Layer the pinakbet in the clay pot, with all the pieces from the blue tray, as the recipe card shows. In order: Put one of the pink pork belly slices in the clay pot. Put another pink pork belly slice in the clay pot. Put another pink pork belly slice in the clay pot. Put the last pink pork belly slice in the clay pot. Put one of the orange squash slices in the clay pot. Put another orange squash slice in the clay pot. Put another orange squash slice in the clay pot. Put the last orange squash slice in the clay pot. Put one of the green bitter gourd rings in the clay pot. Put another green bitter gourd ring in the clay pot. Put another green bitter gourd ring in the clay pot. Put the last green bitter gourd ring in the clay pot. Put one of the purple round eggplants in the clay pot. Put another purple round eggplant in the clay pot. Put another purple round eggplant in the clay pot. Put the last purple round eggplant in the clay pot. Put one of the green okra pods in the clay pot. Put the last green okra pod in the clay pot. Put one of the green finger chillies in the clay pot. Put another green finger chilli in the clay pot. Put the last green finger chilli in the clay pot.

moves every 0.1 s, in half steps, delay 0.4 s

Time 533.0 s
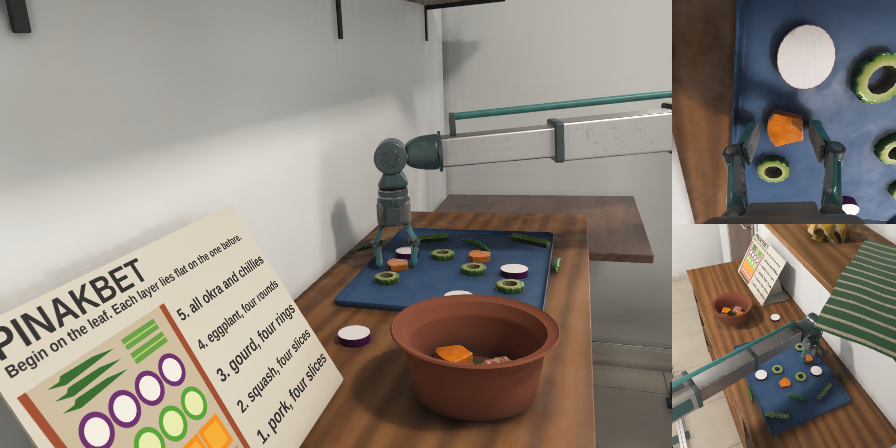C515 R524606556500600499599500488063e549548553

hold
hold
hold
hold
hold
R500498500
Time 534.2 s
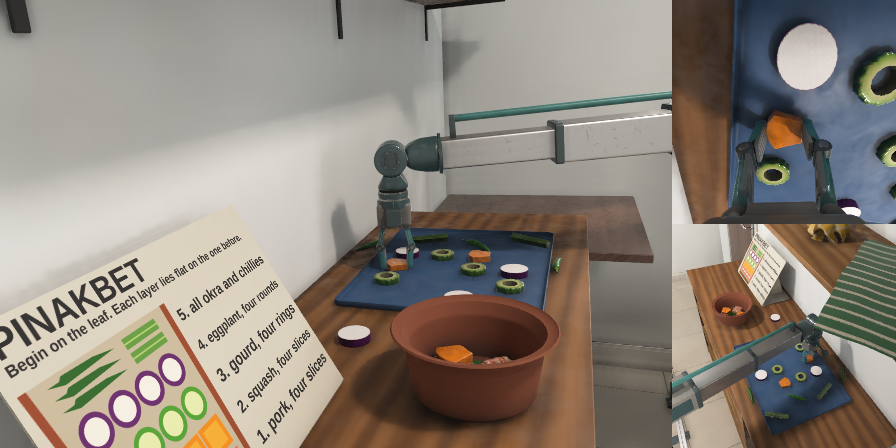C515 R524607556500600499599500488043e549549553

R501454400501450498500
R501468390500450500500
R503478386500450500500
R503482386500450500500
R503482386500450500500
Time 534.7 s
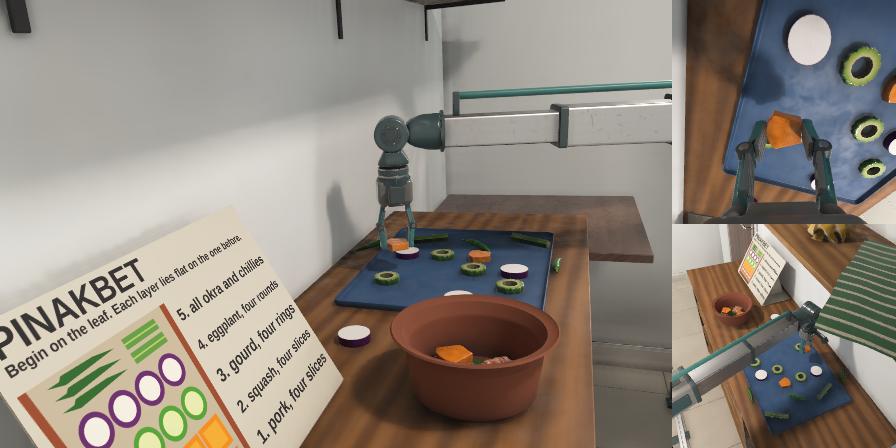C515 R524592548500600500600500507043e549536546

R503482386500450500500
R503482386498450499500
R504482384498450499500
R504484384498450499500
R503484386500450500500
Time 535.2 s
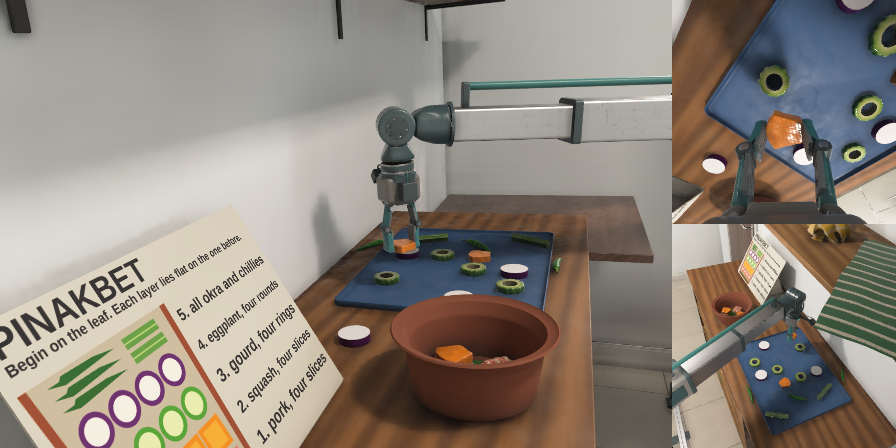C515 R525587526500600500591500542043e549532526

R501484385500450500500
R501482385500450500500
R504482384498450499500
R504484384498450499500
R504486384497450501500
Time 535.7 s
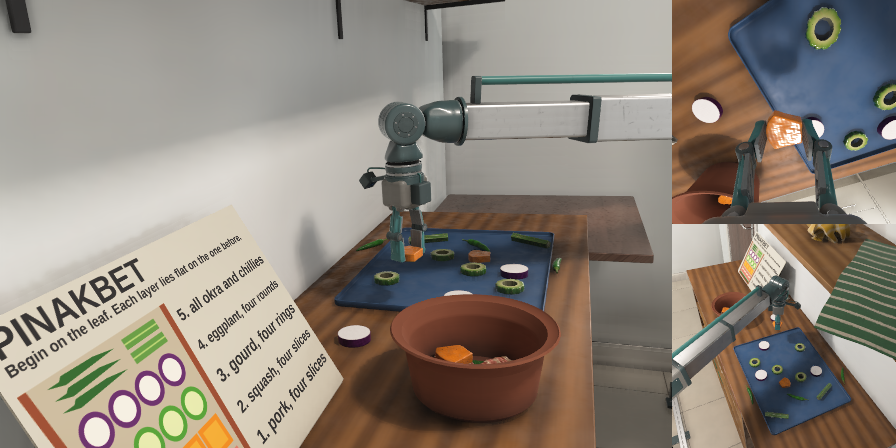C515 R525583502501600500570499571043e549528505

R503488386499450502500
R504492384500450500500
R504494384500450500500
R502496383498450499500
R502498383498450499500
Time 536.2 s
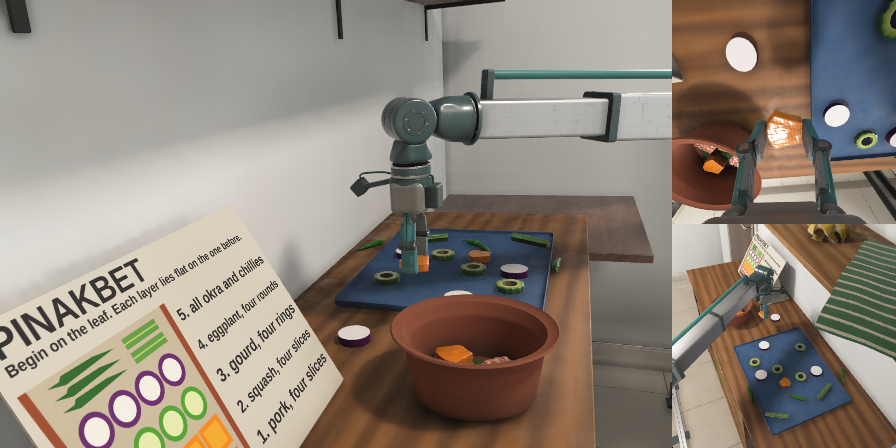C515 R525580479501600500541500591043e549526484

R502498383498450499500
R504500384500450500500
R504500384500450500500
R503500386499450502500
R502500403499454502500
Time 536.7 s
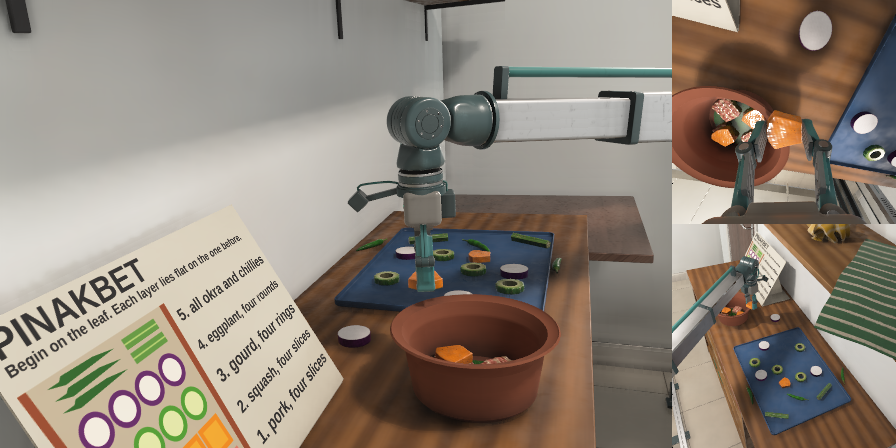C515 R526579455500600500507500600043e549524463

R502500423498462499500
R503500453500474500500
hold
hold
hold
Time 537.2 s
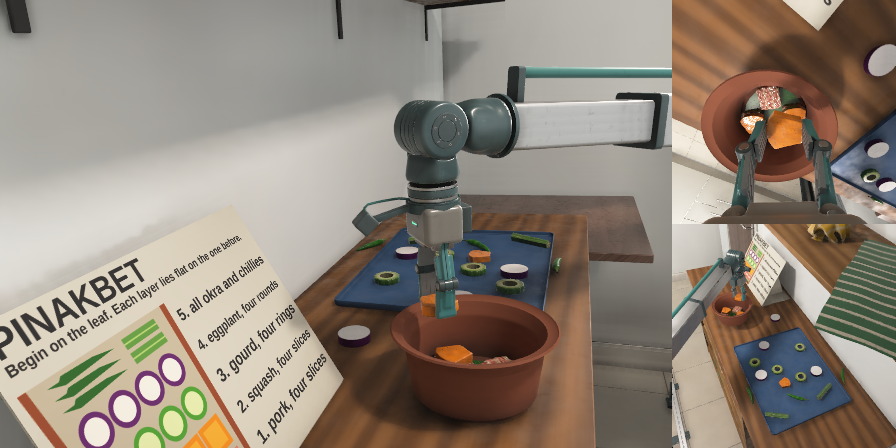C515 R526579432500600500472500596043e549524442

hold
R498524499
R498550499
R498576499
R498588499
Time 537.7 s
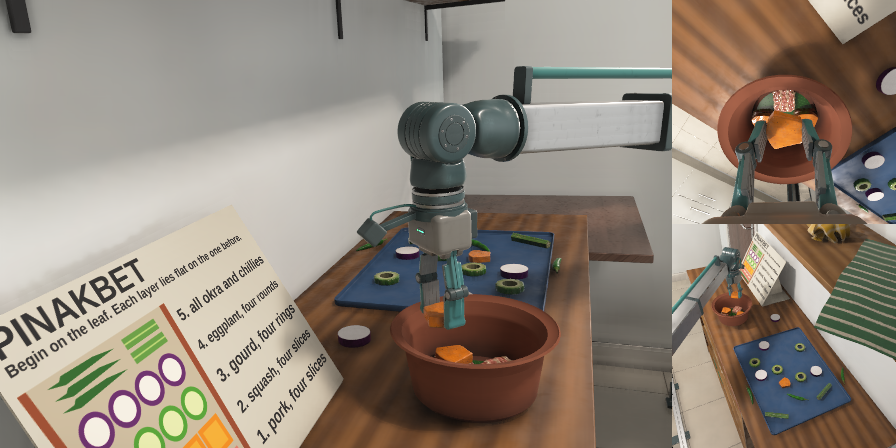C515 R526579426500600500461500592043e549524437

R500590500
R500584500
R500568500
R500550500
hold
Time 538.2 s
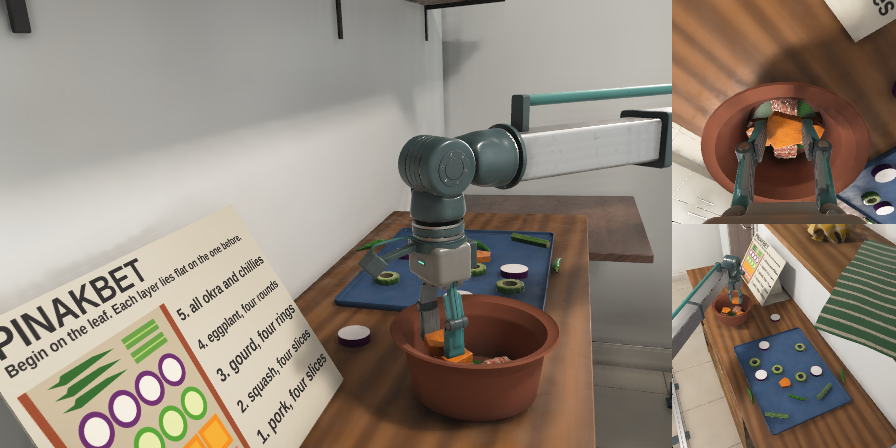C515 R526591426500600500461500592043e548533437

R500514500
R500504500
hold
hold
R500500500500500500508
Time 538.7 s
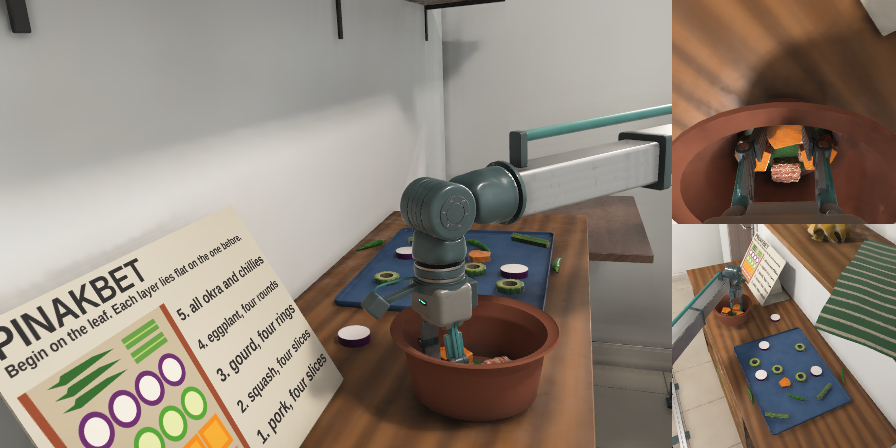C515 R526602426500600500461500592043e548545437

hold
hold
hold
R500488500
R500464500
R500432504
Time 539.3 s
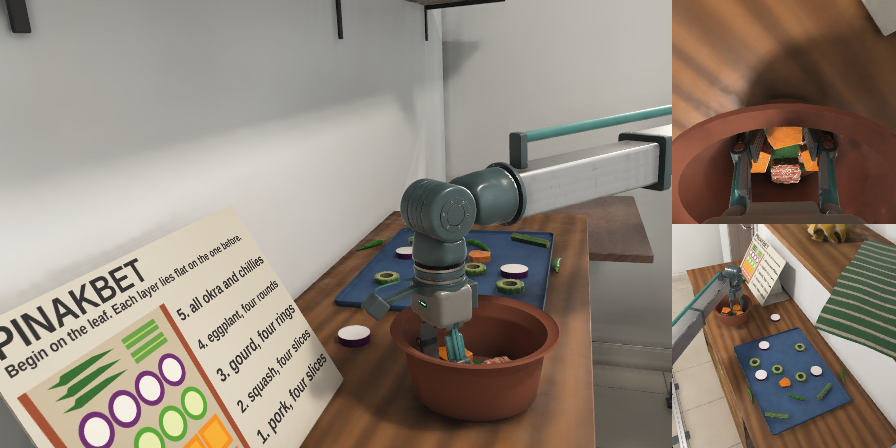C515 R526602426500600500461500592051e548545437

R504400510
R510390533500498500500
R520398561500494500500
R530426593500488500500
R536456613500482500500
